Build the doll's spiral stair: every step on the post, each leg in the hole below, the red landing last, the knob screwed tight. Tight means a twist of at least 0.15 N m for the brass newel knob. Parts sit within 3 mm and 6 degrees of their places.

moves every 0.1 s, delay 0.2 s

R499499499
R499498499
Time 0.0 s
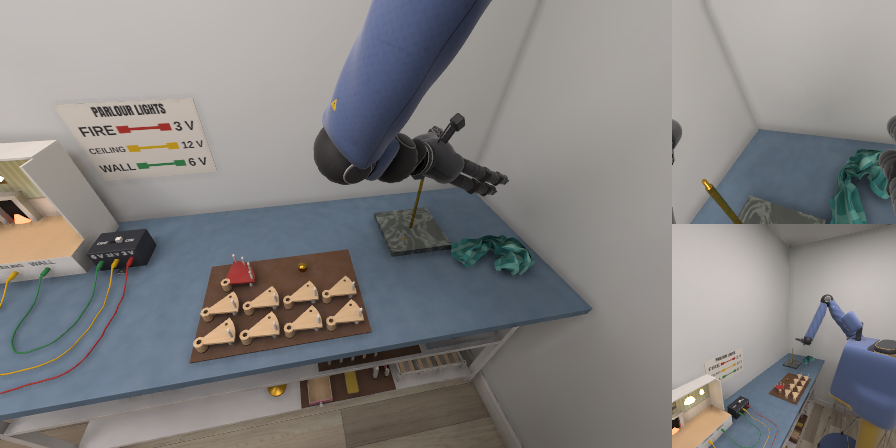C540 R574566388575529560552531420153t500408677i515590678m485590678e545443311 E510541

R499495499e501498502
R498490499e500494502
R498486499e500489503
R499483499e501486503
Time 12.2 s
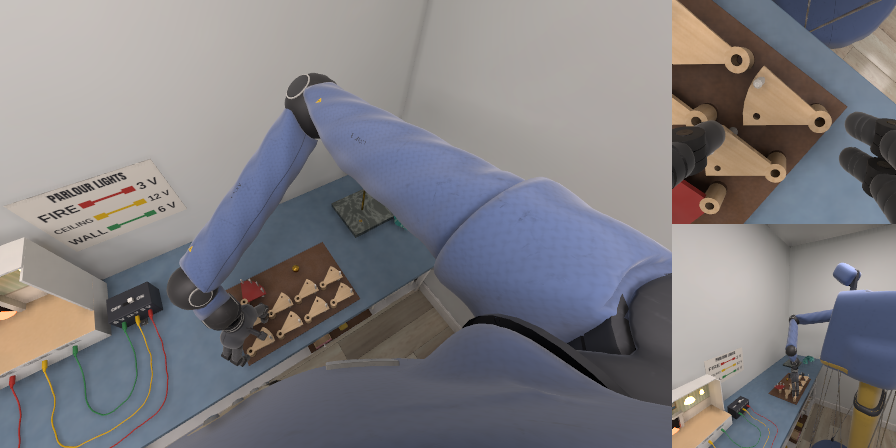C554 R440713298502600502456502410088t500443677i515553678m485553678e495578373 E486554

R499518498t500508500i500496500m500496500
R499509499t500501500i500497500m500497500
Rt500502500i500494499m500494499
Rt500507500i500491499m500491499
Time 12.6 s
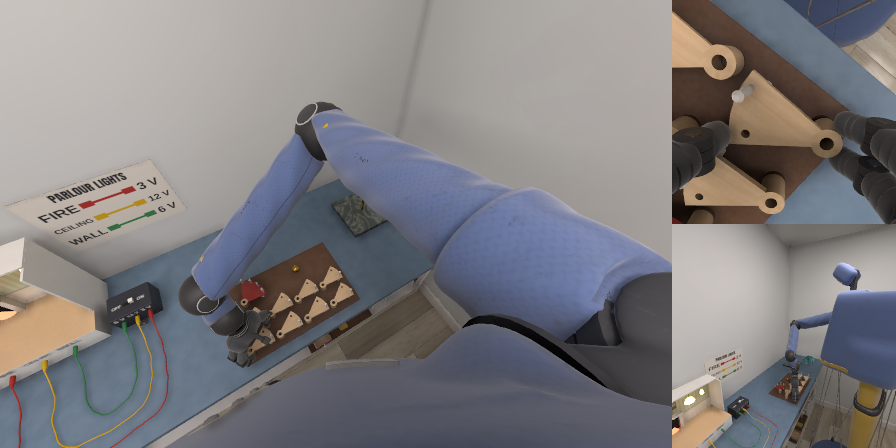C554 R440721299501600502456503410079t500447677i515548678m485548678e496584372 E486554

Rt500510500i500491499
R500500499
hold
Rt500509499
hold
R500498499
R501488499500501500500
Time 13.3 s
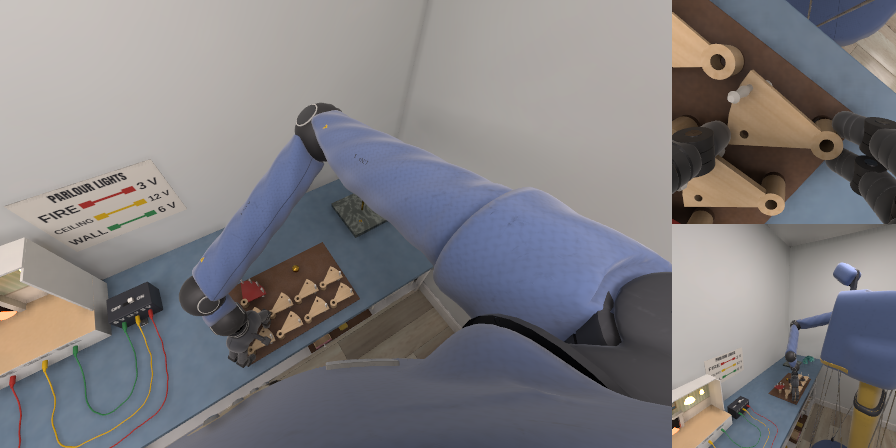C554 R440721299501600503456503410077t500447676i515547678m485545678e495585372 E486554

R503476502500502500500
R511467513500507500500t500501501i500504501m500505501
R521463527500513500500t500498501i500506501e535470523
R524470532499515500500m500505500e541473523
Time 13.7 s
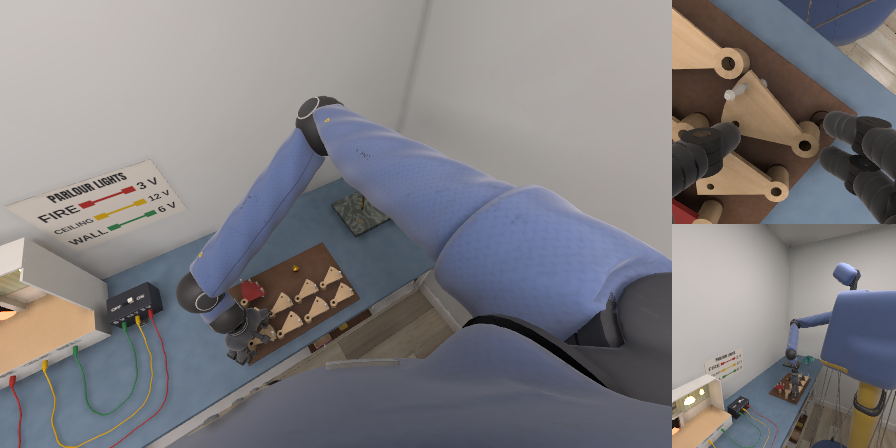C554 R442713301501600503452503413064t500455676i515540678m485541678e499579375 E486554

R515484519e526485513
R505496505500503499500e509496505
Re500501500
hold
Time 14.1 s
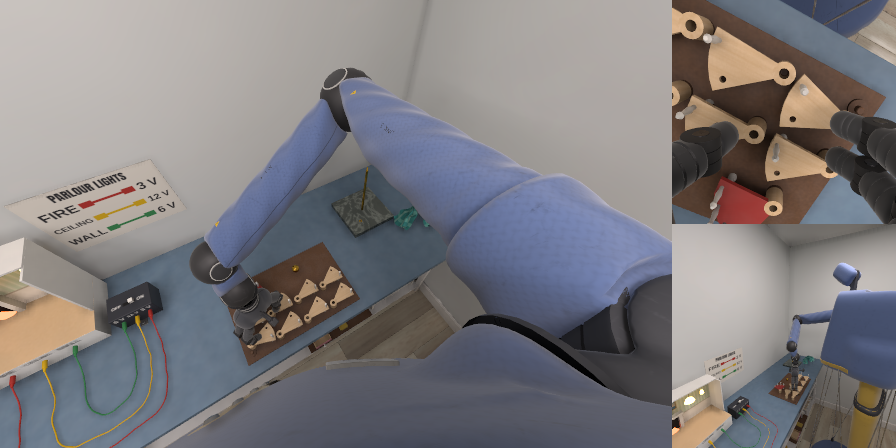C554 R448705309501600502440502420070t500453677i515545678m485545678e508572380 E486554

hold
hold
R499499497500502500500t500499500i500502500m500502500
R496499495500504500500t500490500i500510500m500510500
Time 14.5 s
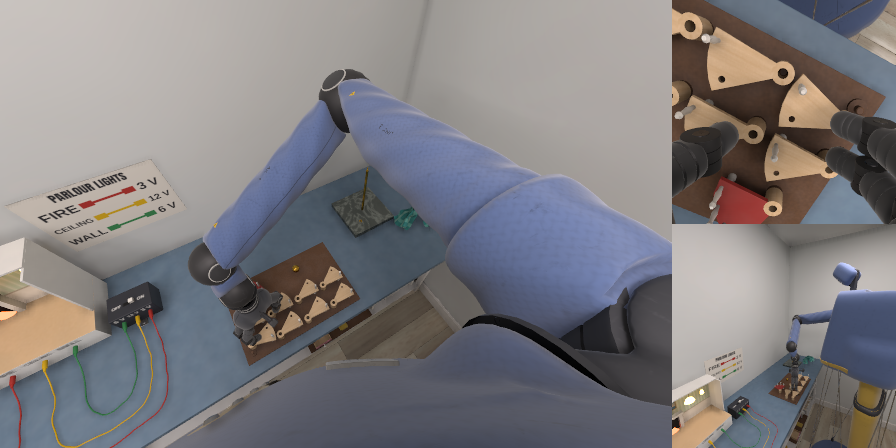C554 R448705309502600502440503420070t500453677i515545678m485545678e509573381 E486554

R493499492500507500500t500482500i500518500m500518500
R492499490500509500500t500481500i500519500m500519500
R491499489500511500500
R491499489500511500500
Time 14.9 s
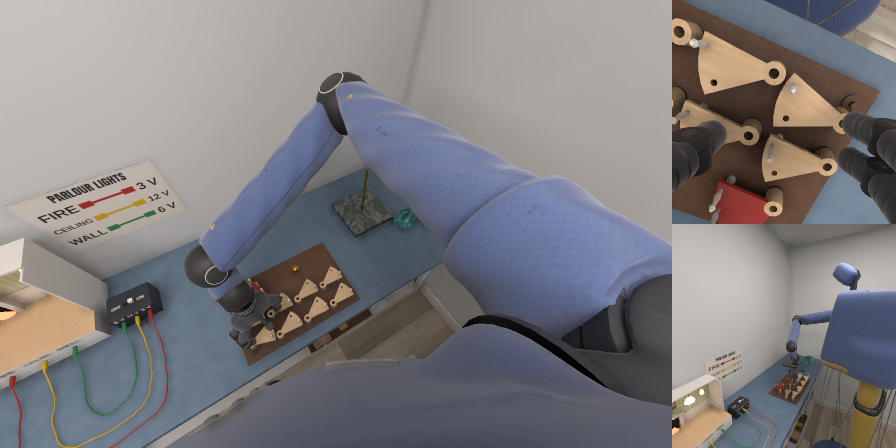C554 R446705306502600502433502426102t500437677i515561679m485561678e506574379 E486554

R493499490500509500500
R495499492500507500500
R496499495500505500500
R497500497
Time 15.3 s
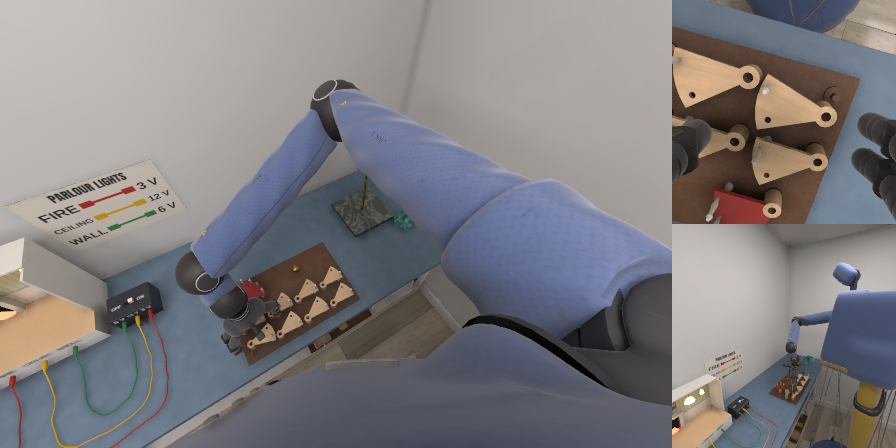C554 R443705303502600501424502435113t500432677i515567678m485567678e503577378 E486554

R499500498500501500500
R499499498
hold
hold
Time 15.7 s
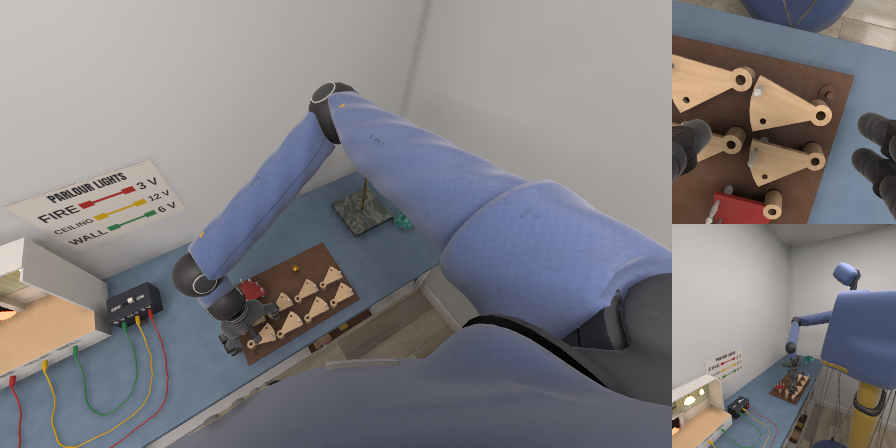C554 R443705302502600501422502437113t500431677i515567678m485567678e503577377 E486554

hold
hold
R500499499
R501499498
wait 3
R498511499t500510500i500493500m500491500
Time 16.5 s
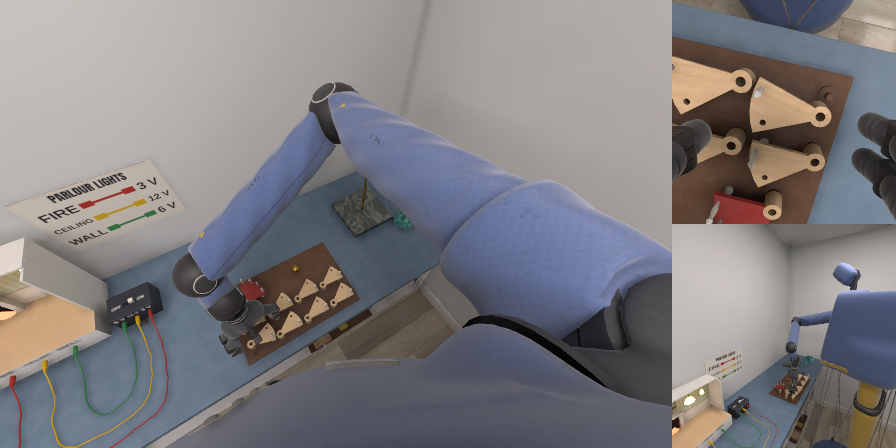C554 R443705302502600501422502437113t500431677i515567678m485567678e503577377 E486554

R498524498t500513500i500489500m500488500
R498531497i500489500m500488500e501522495
R498529498t500506500i500489500m500488500e500518495
R499524498i500489500m500489500
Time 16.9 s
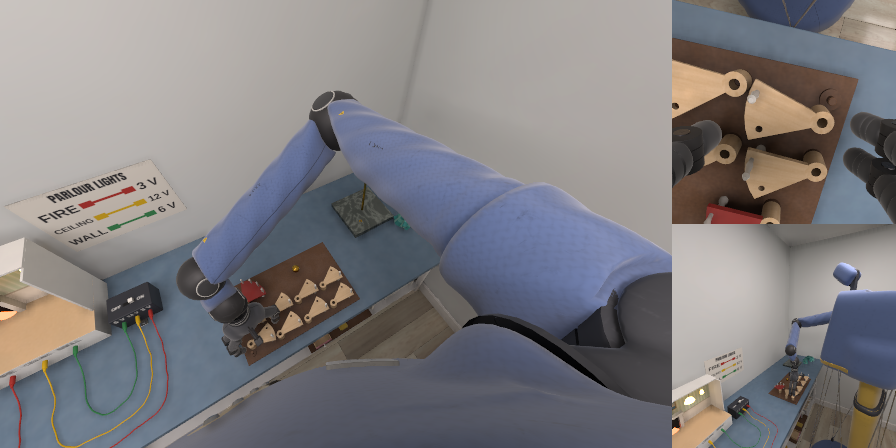C554 R443713302502600501422502437092t500443677i515557678m485556678e503583376 E486554

R500518499t500504500i500496500m500495500
R500510500t500506500i500495500m500496500
Rt500499500i500498500
Rt500501500i500494500m500494500
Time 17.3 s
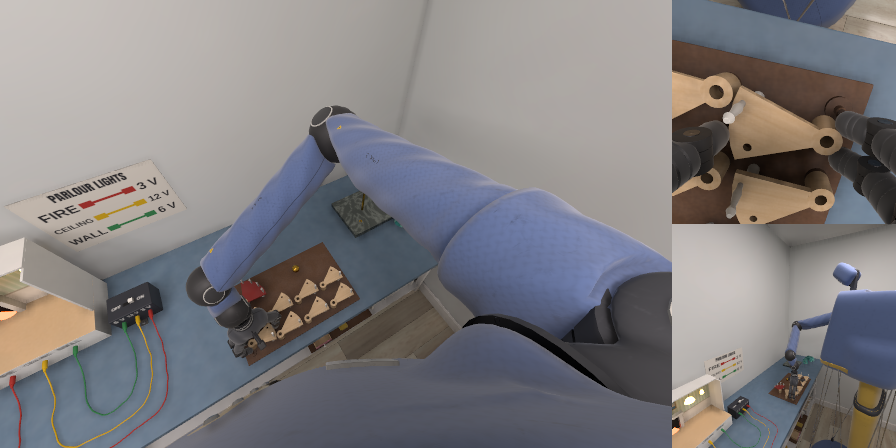C554 R443722302502600501422502437080t500447677i515549678m485548678e503589374 E486554

Rt500506499i500491499m500492499
Rt500509499m500492499
Rt500511499i500491499m500492499
Rt500509499i500490499m500490499
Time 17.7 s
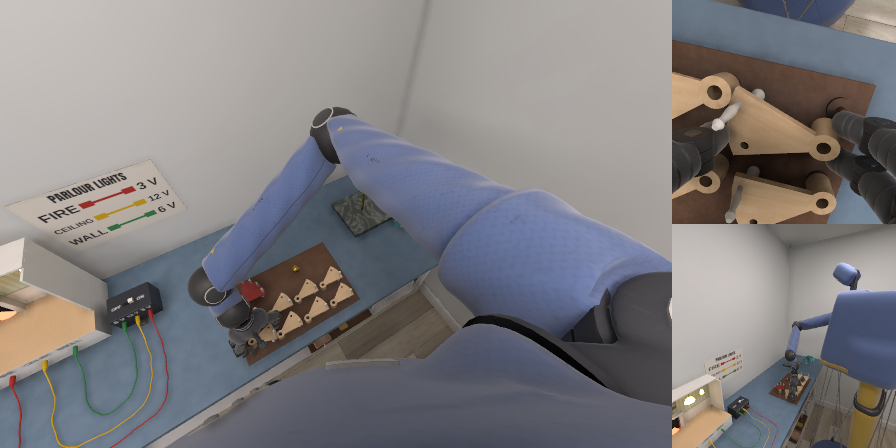C554 R442722302502600501422502437072t500450676i515545678m485543678e503589374 E486554

Rt500505500
Rt500501500i500495500m500495500
Rt500499500i500498500m500497500
Rt500499500i500499500m500498500
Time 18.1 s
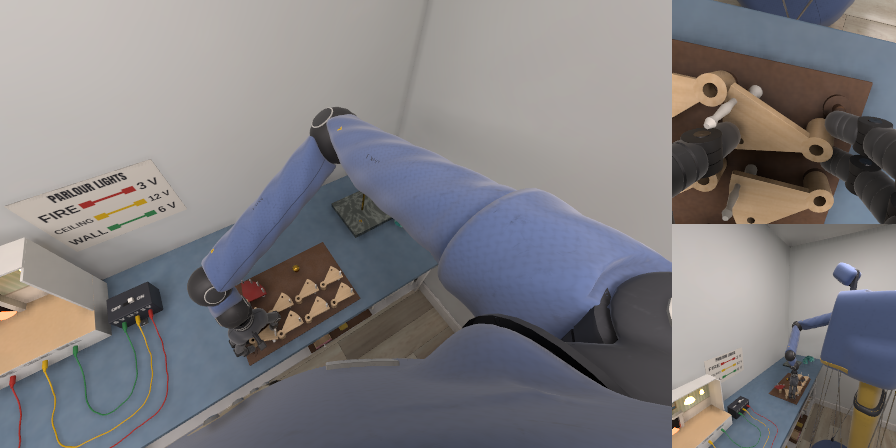C554 R442722302502600501422502437064t500454676i515540678m485540678e503589374 E486554

R500499499t500498500
hold
hold
hold
R500499499
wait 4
Rt500497500i500503500m500503500
Rt500492501i500511501m500511501
Rt500490500i500516500m500516500
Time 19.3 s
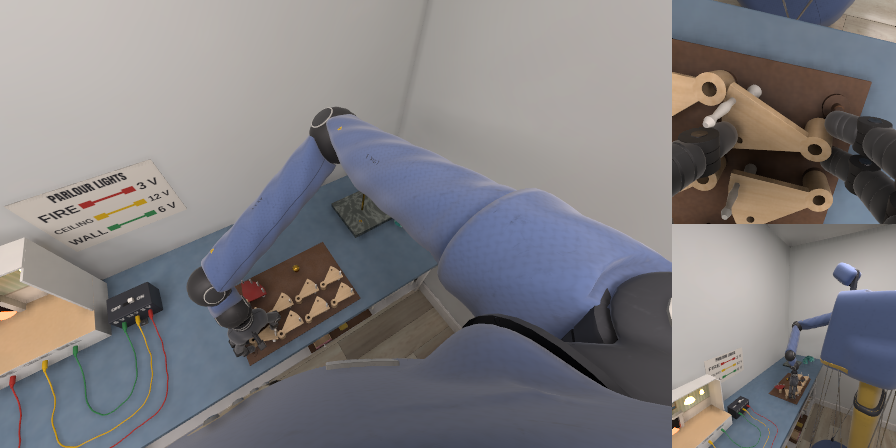C554 R442721302502600501422502437066t500452676i515541678m485540678e503588374 E486554

Rt500492500i500513500m500514500
hold
hold
hold
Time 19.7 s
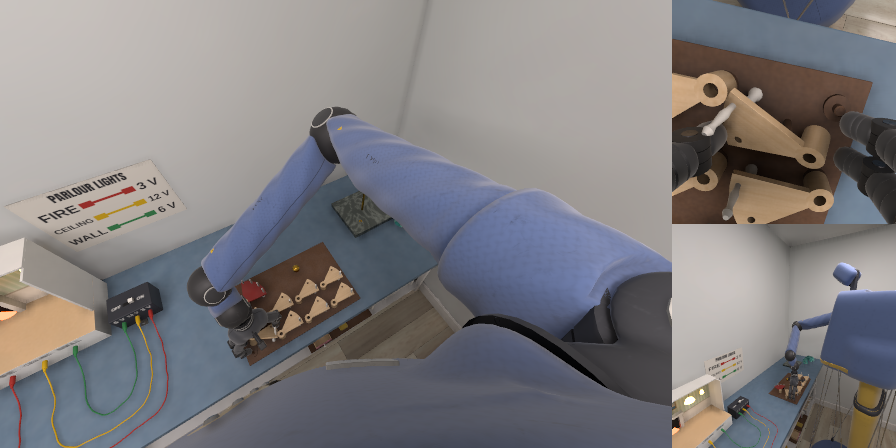C554 R442722302502600501422502437091t500442676i515556678m485556678e503588374 E486554

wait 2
R499494502t500492500i500508500m500508500
R499486506t500488500i500513500m500512500
R499476506i500511500
R497470505500499500500
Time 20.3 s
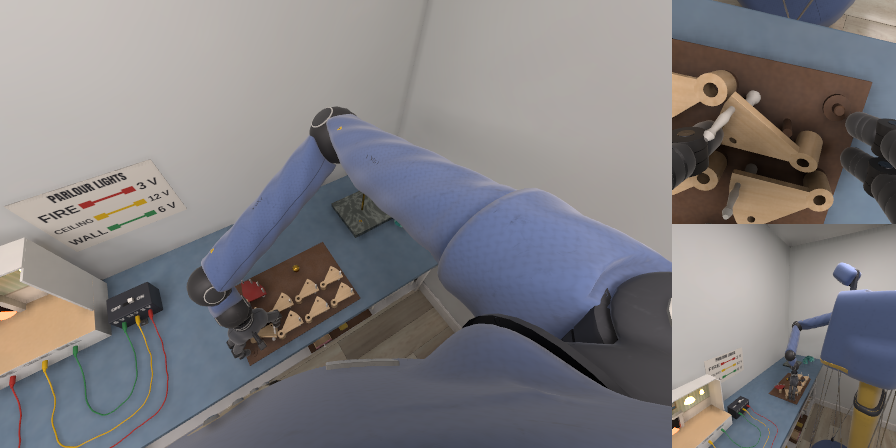C554 R442720303502600501422502437102t500437677i515561678m485562678e504587375 E486554

R491469509501492500500
R485472514501484500500e494468505
R479481519501478500500
R478490520500475499500
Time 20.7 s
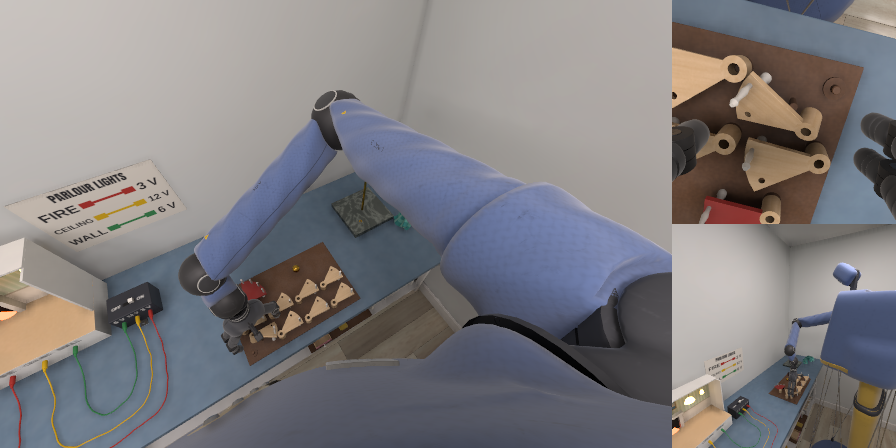C554 R440709306501600502427502432117t500430676i515569678m485569678e503576378 E486554

R483496516500479499500
R488497511501485500500
R494499504
R498499501500498500500
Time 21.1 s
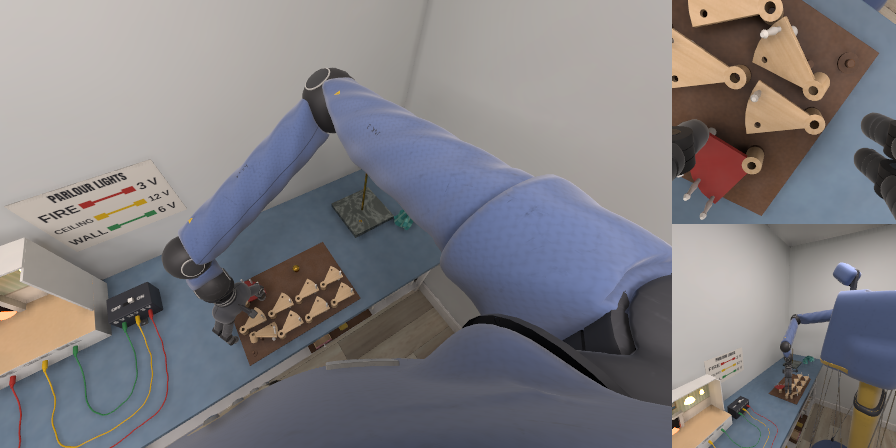C554 R433705314501600502452503413117t500430676i515569678m485569678e500569377 E486554

hold
hold
R498512499t500508500i500497500m500496500
R497526499t500516500i500489500m500489500
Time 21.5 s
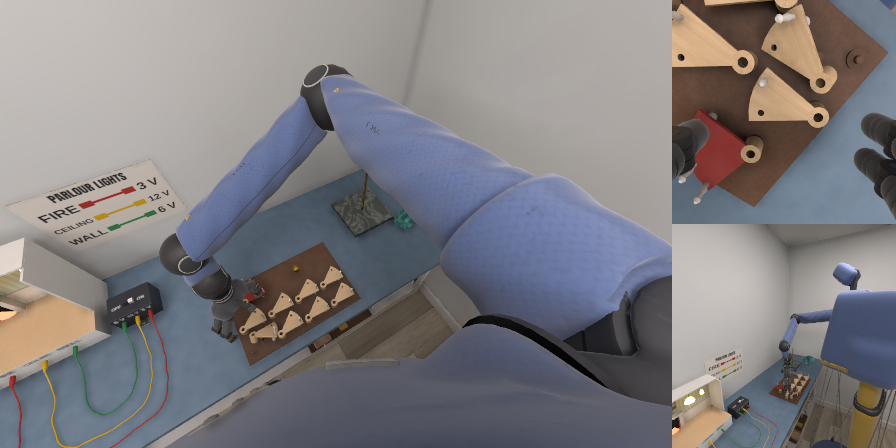C554 R432704315501600502455503411117t500430676i515569678m485569678e500569377 E486554

R498534498t500513500i500489500m500489500e498523495
R498532499501499501500t500506500i500489500m500489500
R499527499i500489500m500488500
R500520499t500502500i500488500m500488500
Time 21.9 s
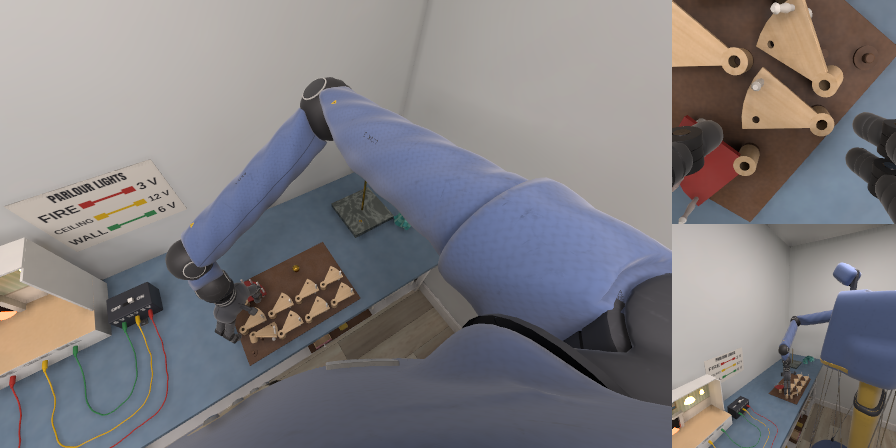C554 R431715315502600502455503411094t500443676i515559678m485559678e498577375 E486554

R500511499t500505500i500495500m500495500
Rt500508500i500495500m500496500
Rt500499500i500497500
Rt500502500i500493499m500494499
